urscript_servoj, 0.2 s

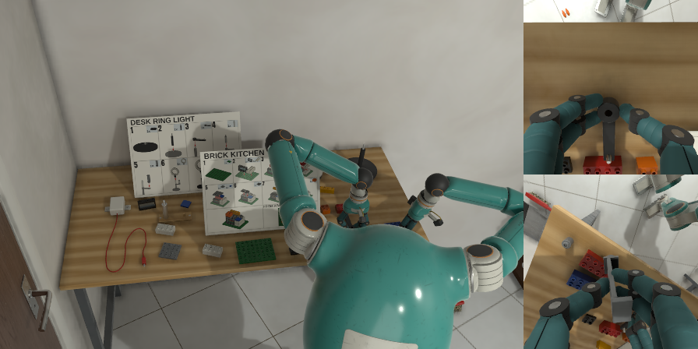R joints 94 61 -62 132 86 -84 -58, 379 -81 109, 9 18 -98, -86 51 2, 0, tips 0 -7 145, 12 8 146, -12 8 146. L joints 115 56 -99 121 91 -67 17, 397 100 42, 0 0 -100, -33 95 0, 18, tips 0 18 145, 12 -17 146, -12 -18 147. Torso joints 422. Base. Camera -919 162 1416, 73 15 -67, 23 -97 3
servoj([1.6353, 1.0586, -1.0798, 2.2973, 1.5001, -1.4617, -1.0100]) # right
rq_move(255) # right
set_thumb([0.000, -0.007, 0.145]) # right
set_index([0.012, 0.008, 0.146]) # right
set_middle([-0.012, 0.008, 0.146]) # right
servoj([2.0147, 0.9801, -1.7247, 2.1202, 1.5855, -1.1701, 0.3022]) # left
rq_move(219) # left
set_thumb([0.000, 0.018, 0.145]) # left
set_index([0.012, -0.017, 0.146]) # left
set_middle([-0.012, -0.018, 0.147]) # left
set_torso([0.422])
set_base([0.000, 0.000, 0.0000])

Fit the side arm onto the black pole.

set_thumb([0.000, 0.019, 0.129]) # right
set_index([0.012, -0.016, 0.133]) # right
set_middle([-0.012, -0.015, 0.133]) # right
servoj([2.0182, 0.9821, -1.7218, 2.1198, 1.5926, -1.1740, 0.2986]) # left
rq_move(249) # left
set_thumb([0.000, 0.013, 0.143]) # left
set_index([0.012, -0.015, 0.145]) # left
set_middle([-0.012, -0.013, 0.145]) # left
set_base([0.000, 0.000, -0.0003])
